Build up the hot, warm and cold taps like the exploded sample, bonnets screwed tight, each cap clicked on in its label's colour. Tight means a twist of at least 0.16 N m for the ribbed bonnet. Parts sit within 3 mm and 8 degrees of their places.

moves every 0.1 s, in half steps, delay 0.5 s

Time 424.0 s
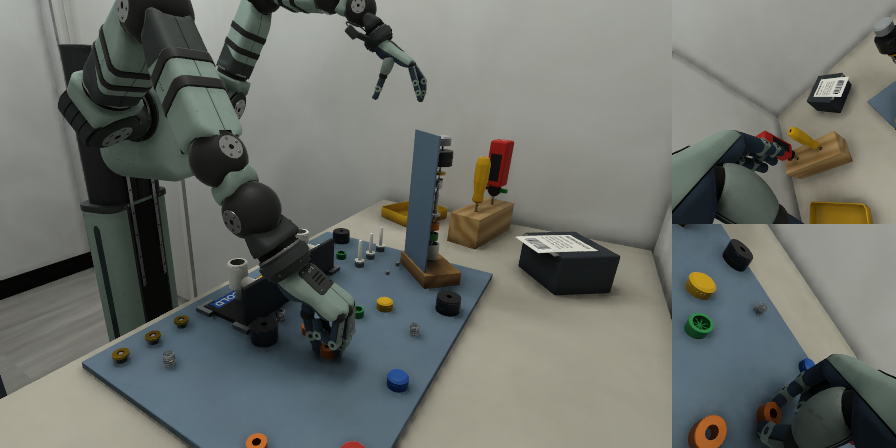C520 R500585358500600500593500463007t512525604i513552605m506536559r492534553e441483395 L535510483500600500404499527081t513510603i518411604m503411605r489410602e453453533

R478454590500496500500
R478464594501494502500i501493498m500501499r500501499
R477468597
R476472600500496500500
R475474601498496501500
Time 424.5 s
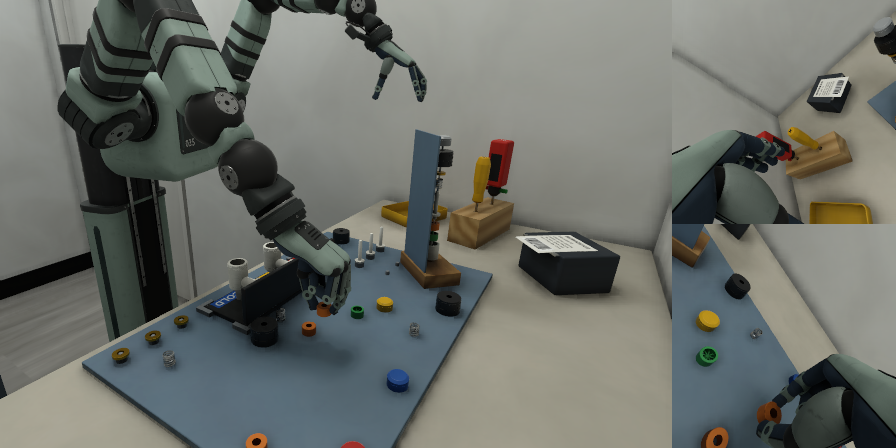C520 R498571366501600500593499464007t512525604i513552605m506537556r492534550e437472401 L535510483499600500404499527081t513510603i518411604m503411605r489410602e453453533

R476476600500496500500r500501499
R477480597500496500500
R479488587500496500500
R483496572
R487502548501498502500
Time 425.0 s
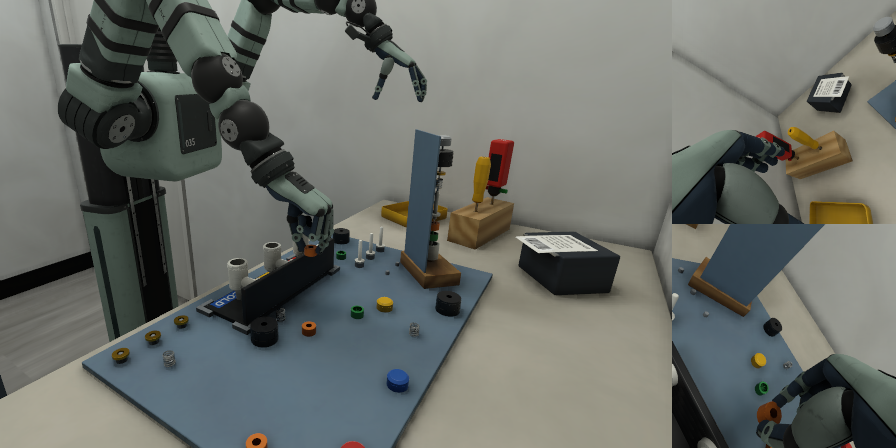C520 R492562392500600500595500468007t512525604i513552605m506538554r492535549e431459419 L535510483499600500404499527081t513510603i518411604m503411605r489410602e454453533

R492506526
R496504511
hold
Rt502506499
hold
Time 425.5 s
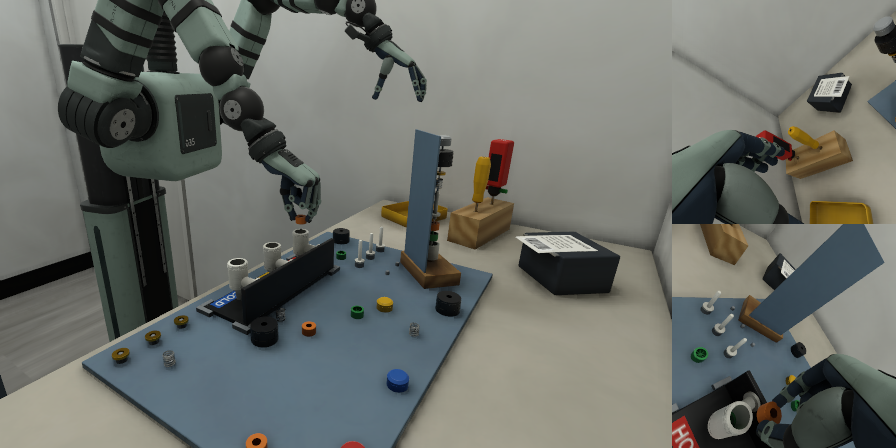C520 R487559416500600500596500471007t512525604i513552605m506538554r492536548e426453437 L535510484499600500404499527081t513510603i518411604m503411605r489410602e454453533

R498500501
R498510501
R498518501
R500520500
R500516500
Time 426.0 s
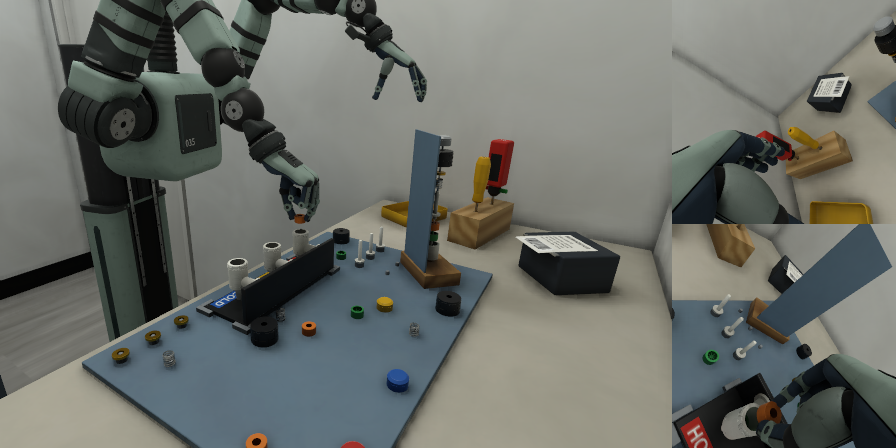C520 R486560418500600500596500472008t513525604i513552605m506538554r492536548e426453440 L535510483499600500404499527081t513510603i518411604m503411605r489410602e454453533

R498510501
R496506502
hold
R498500501
hold
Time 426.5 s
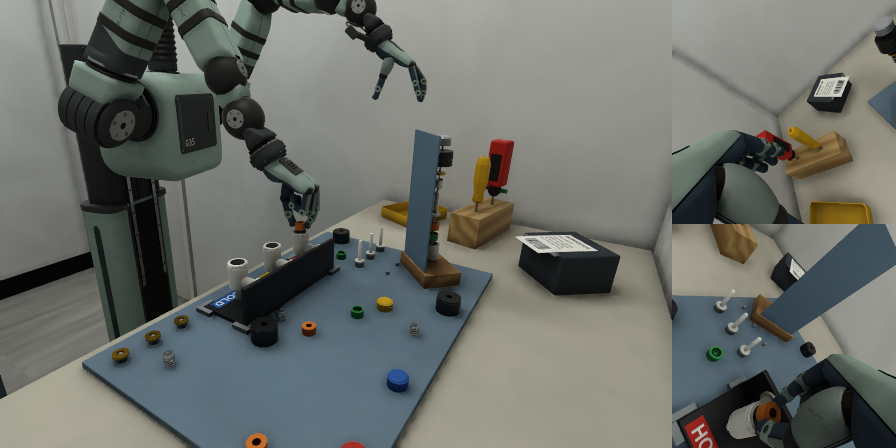C520 R486564418500600500596500472008t514525604i513552605m506538554r492536548e429455439 L535510483499600500404499527081t513510603i518411604m503411605r489410602e454453533

hold
hold
hold
Rt499507498
R497500499
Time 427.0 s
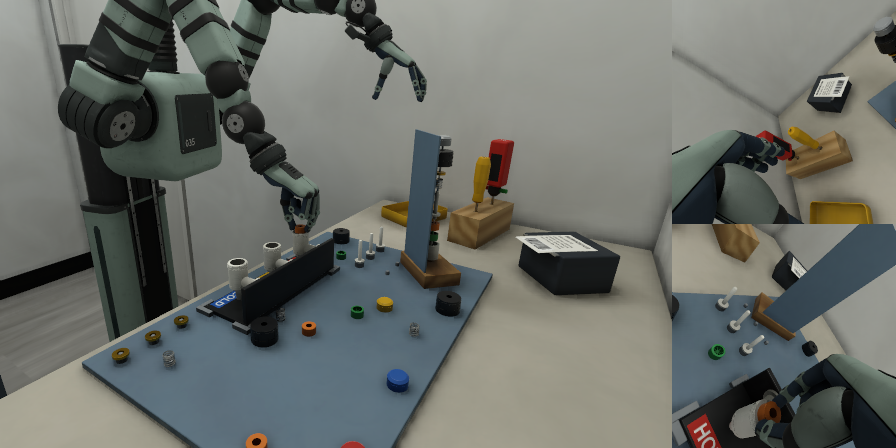C520 R486565418500600500596500472008t514525604i513552605m506538554r492536548e430455439 L535510483500600500404499527081t513510603i518411604m503411605r489410602e454453533

hold
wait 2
R498500501t501503499i501496499
R498502501t501500500i500499500
Rt500499500i500501500
hold
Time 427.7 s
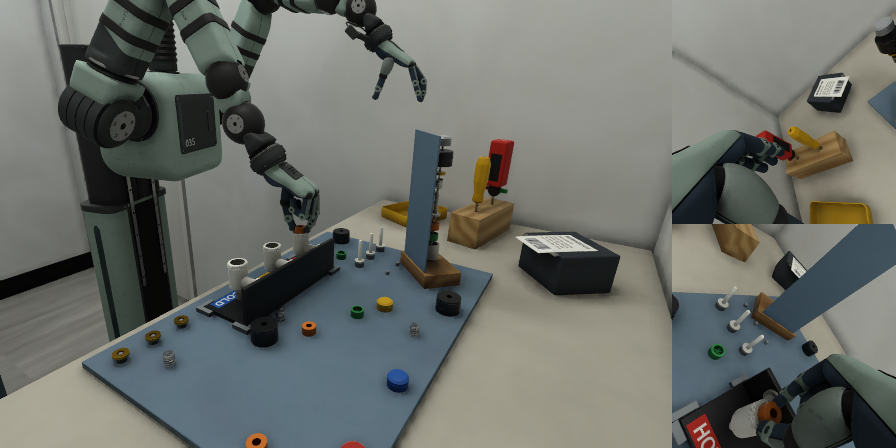C520 R486565418500600500596500472007t512525604i513552605m506538554r492536548e430455439 L535510483499600500404499527081t513510603i518411604m503411605r489410602e454453533

Rt500499500i500502500
Ri500502500
Rt500495500i500507500
R498496501t500495500i500509500m500500502r500499503
R502480504i499509500m500499506r500498505
R511462510t500499500i499503500m500499506r500498505
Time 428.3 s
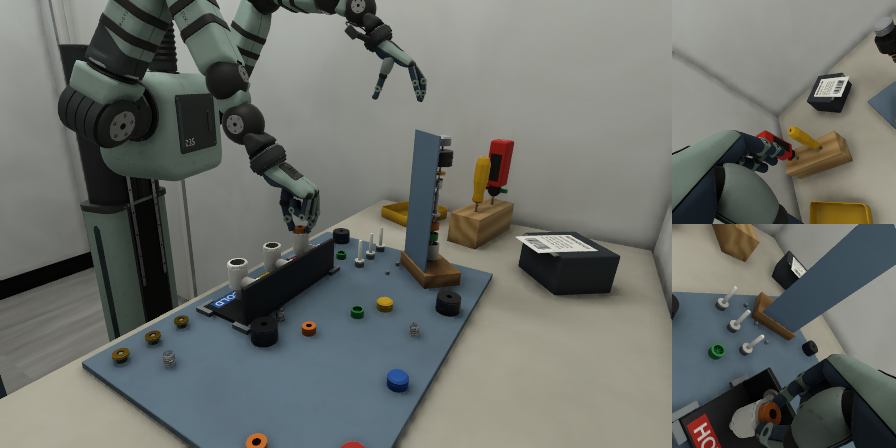C520 R486565418500600500596500472010t512523604i513553605m506538554r492536548e431456439 L535510483500600500404500527081t513510603i518411604m503411605r489410602e454453533

R537462527499498498500r500499504e489494510
R564474543500496500500i500498500m499500503e509504496
R581490550500496500500e531518494
R587502554500494500500r500500501e544528495
R586510556500494500500e554534497
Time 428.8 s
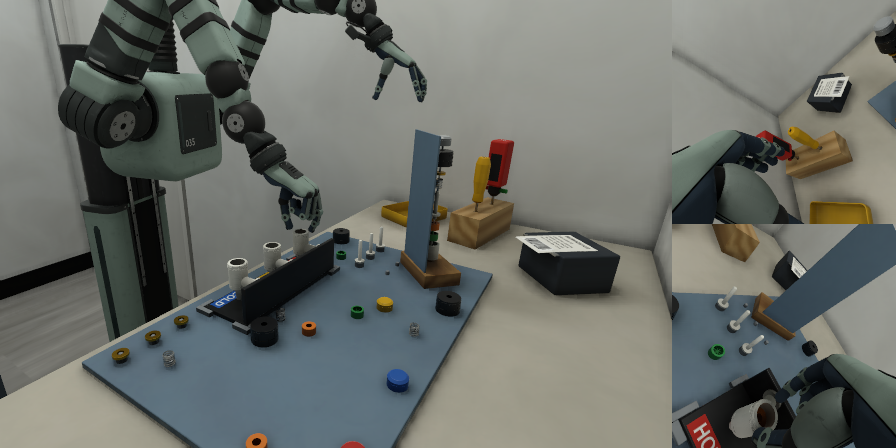C520 R487564418500600500596500472019t512518604i513561605m506537557r492534551e429455439 L535510483499600500404499527081t513510603i518411604m503411605r489410602e454453533

R582514556499494498500e557542495
R578524554499494498500e560550496
R571534548e560556505
R548540532499498498500e549550501
R526538517e537540489
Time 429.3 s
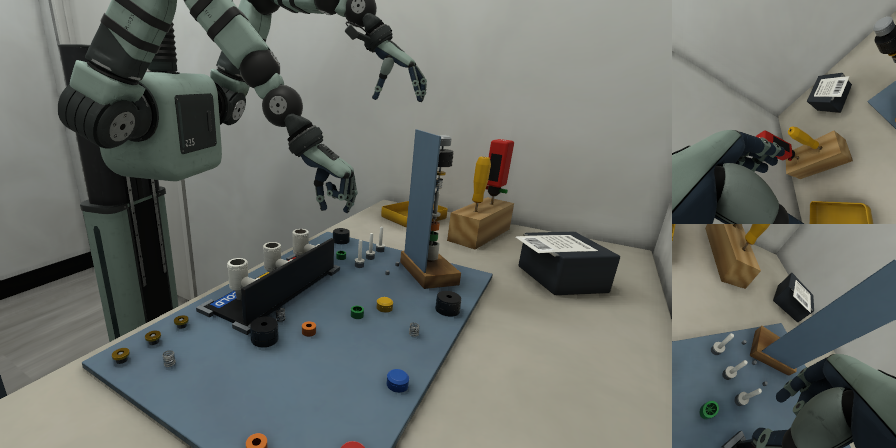C520 R504559429500600500597500475018t512518604i512561605m505536562r492533555e433457440 L535510483499600500404499527081t513510603i518411604m503411605r489410602e454453533

R507522506502498499500
hold
hold
hold
R501514502t500502500
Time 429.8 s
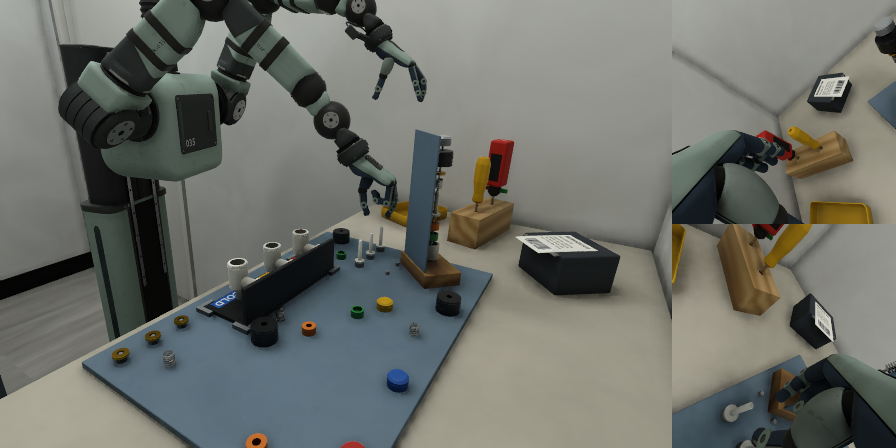C520 R525568443500600500598500479018t512518604i513561605m505536562r492533555e449471439 L535510484499600500404499527081t513510603i518411604m503411605r489410602e453453533

R504528505t500505500i500496500
R504530503
R500524500t500504500
R497512499t500504500i500496500
Rt500504500
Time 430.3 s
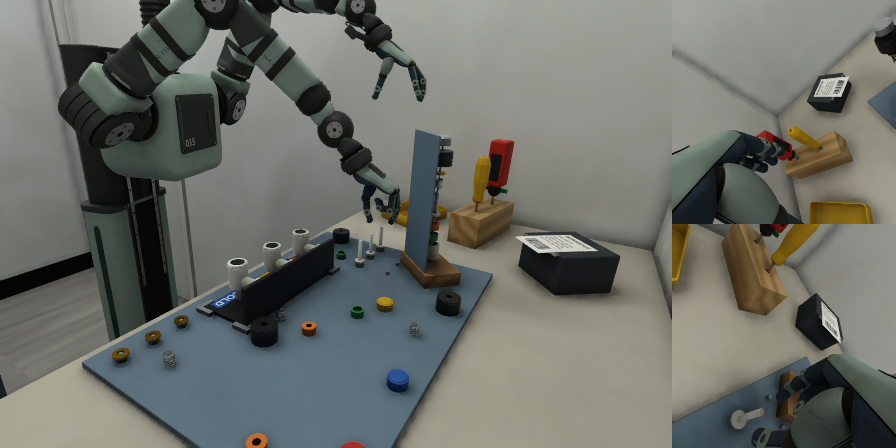C520 R525570443500600500598500480018t512518604i513561605m505536562r492533555e449472438 L535510484500600500404500527081t513510603i518411604m503411605r489410602e453453533

Rt500504500i500496500
Rt500504500i500496500
Rt500504500i500496500
Rt500504500i500496500
Rt500504500i500496500
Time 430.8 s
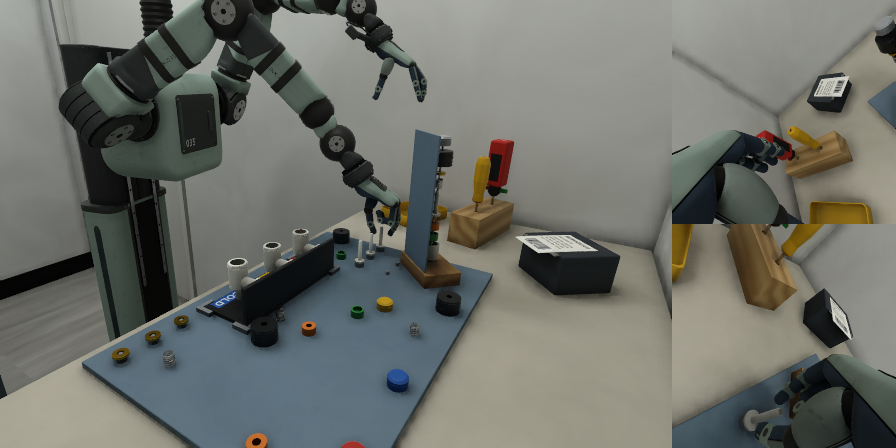C520 R526577444500600500598500480011t513524604i513557605m505536562r492533555e453476439 L535510484499600500404499527081t513510603i518411604m503411605r489410602e453453533

Rt500504500i501496500
Rt500504500i501496500
R497496499t500502500i500498500
R497494499t500504498i500496498m500500499r500501499
R498492501t500505498i500495498m500500497r500500498
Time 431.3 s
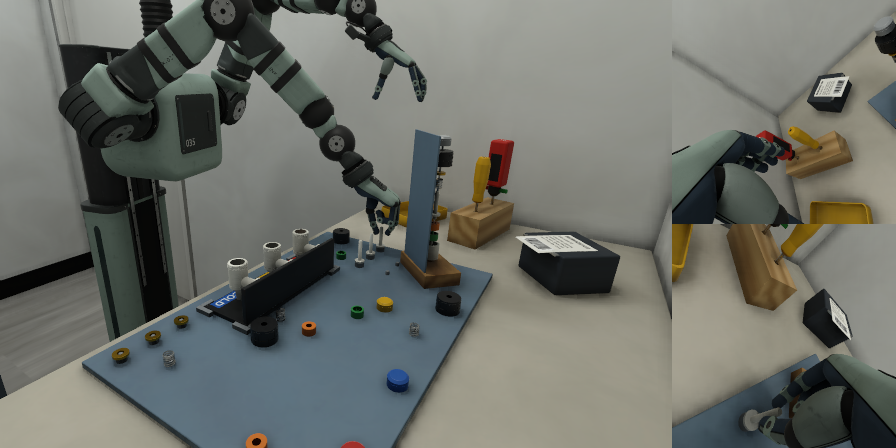C520 R526577444500600500598500480002t513530604i513552605m505536562r492533555e453476439 L535510484499600500404499527081t513510603i518411604m503411605r489410602e453453533

Rt501507498i501494498r500500497
Ri501495499m500500497
Rm500500497r500500498
Rr500501498
R497496499
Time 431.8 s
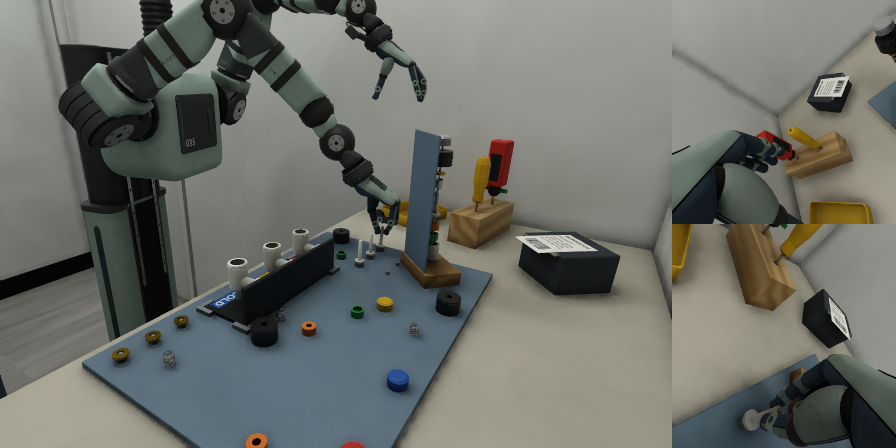C520 R526576444500600500598500480000t513532605i513549605m505537562r492534555e452476439 L535510484499600500404499527081t513510603i518411604m503411605r489410602e453453533

R492482497
R485466492
R464458480499502498500
R442454466500504500500
R428454456500506500500
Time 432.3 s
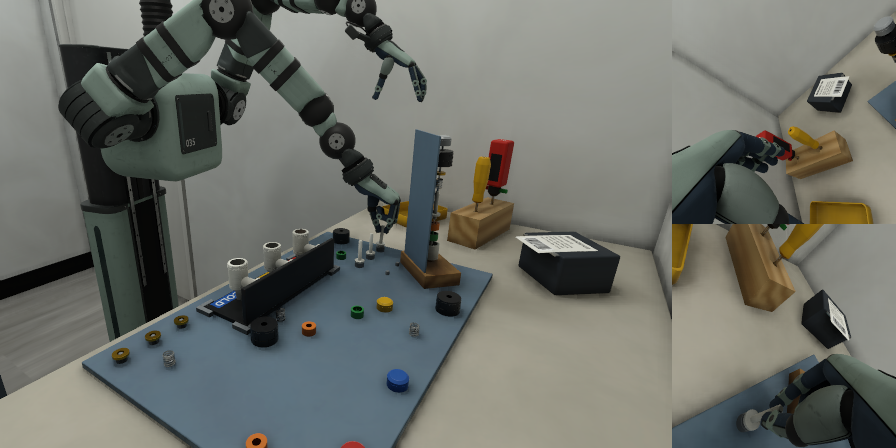C520 R526575444500600500598500480000t513533605i514549606m505537558r492534551e452475439 L535510484499600500404499527081t513510603i518411604m503411605r489410602e453453533

R424458452500506500500
R425460454500504500500
R425460454501504502500
R424462452501506502500
R423466454500506500500
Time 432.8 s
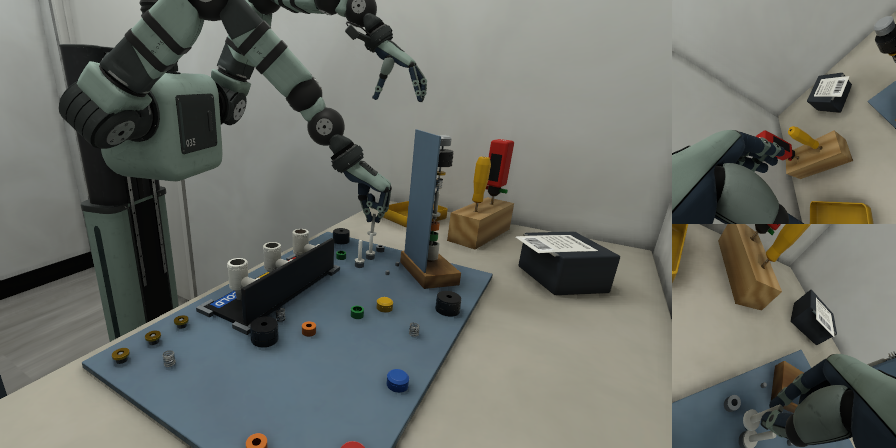C520 R519567439500600500598500478000t513533605i514549606m505537557r492535551e445467436 L535510484499600500404499527081t513510603i518411604m503411605r489410602e453453533

R432476459
R447488468
R466498479501502502500
R480504490
R491504495
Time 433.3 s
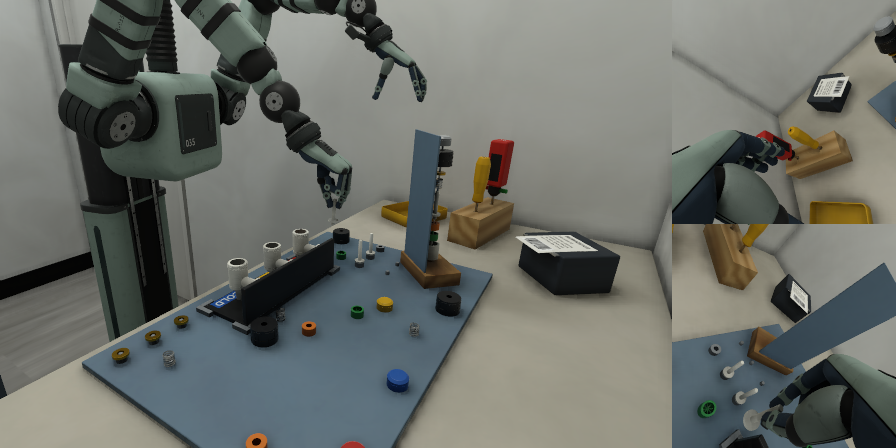C520 R497555424501600500596500473000t513533605i514549606m505537557r492535551e422452426 L535510483499600500404499527081t513510603i518411604m503411605r489410602e454453533

R497500499498500501500
hold
hold
R497510504499500498500
R496522502498500496500
